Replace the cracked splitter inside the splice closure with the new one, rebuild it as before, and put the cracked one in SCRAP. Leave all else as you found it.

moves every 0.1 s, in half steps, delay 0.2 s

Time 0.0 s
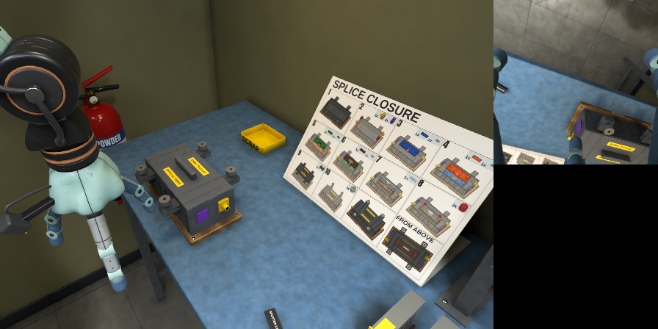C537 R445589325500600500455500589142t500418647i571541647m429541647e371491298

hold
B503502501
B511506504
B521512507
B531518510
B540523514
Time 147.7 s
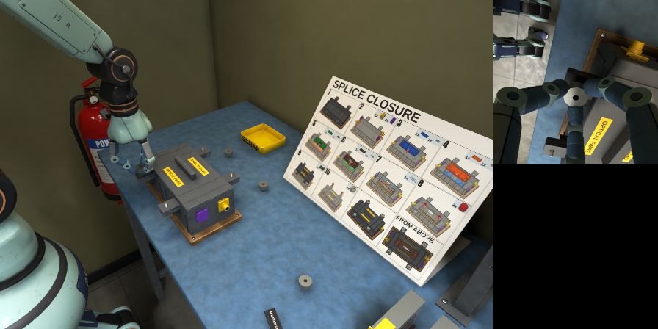C537 R432613403500600500592500538020t500483646i516509646m484509646e393488356

R500500500500390500500
R500500500500390500500
R502498501500388500500
R502498501502388501500
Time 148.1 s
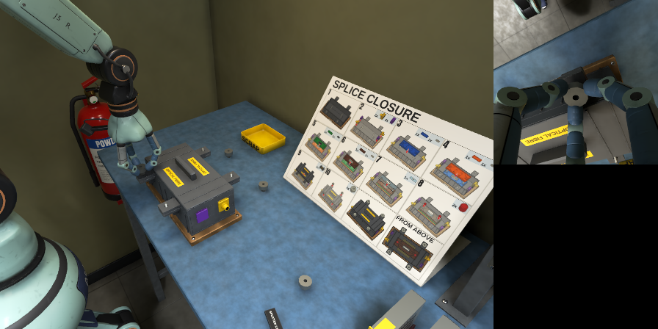C537 R432613403500600500524500597020t500482646i516509646m484509646e393488356

R500500500502388501500
R500500500500390500500
R499498502500388500500
R499498502500390500500
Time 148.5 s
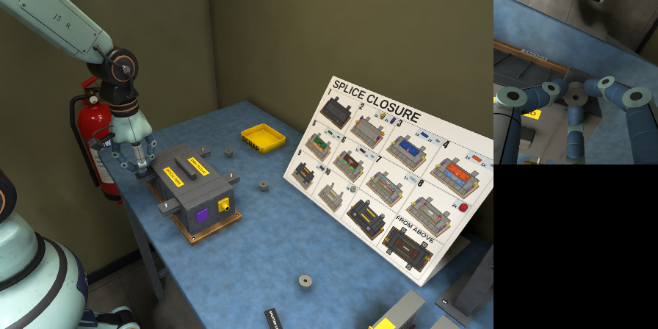C537 R432613403500600500443500582020t500482646i516509646m484509646e393488356

R500500500501390498500
R500500500501390498500
R499498502500390500500
R499498502500390500500
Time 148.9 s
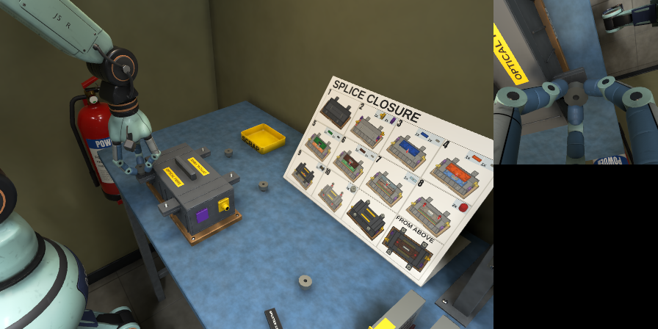C537 R432613403500600500401500512020t500482646i516509646m485509646e393488356

R500500500502398501500
R500500500500436500500
R500498500500478500500
Rt500508496i490494495m511494495
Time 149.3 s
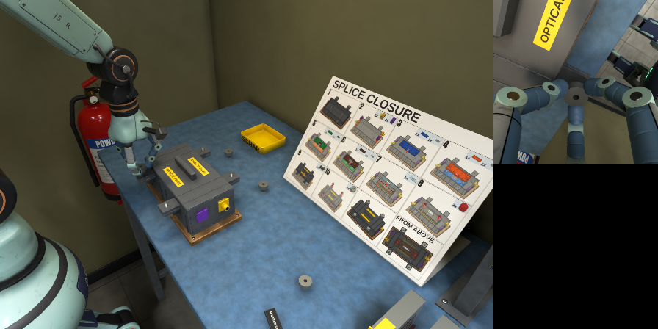C537 R432613403500600500420500440020t500483646i516509646m485509646e393488356

Rt500507497i492495496m508495496
Rt500505498i494497497m507496497
Rt500502499i498499499m503499499
R500498500500508500500t500499500i501500500m499501500
R500498500500550500500t500497500i502501500m498502500
R500498500500594500500t500497500i502501500m497501500
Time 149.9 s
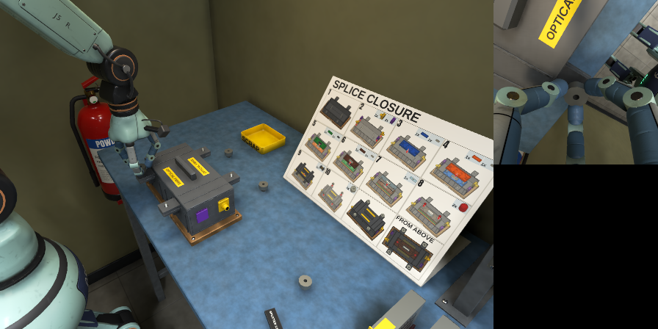C537 R432613403500600500422500437021t500482646i517509646m484509646e393488356

R500500500500612500500
R500500500500616500500i501501500
R500500500499616502500t500499500i501501500m499501500
R500500500499618502500t500499500
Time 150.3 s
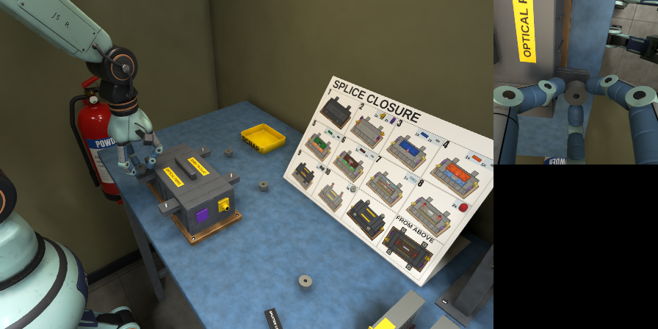C537 R432612403500600500400500491027t500479647i519510647m481511647e392488355

R500500500498618499500t500499500
R500500500498616499500
R500500500500616500500
R500500500500616500500
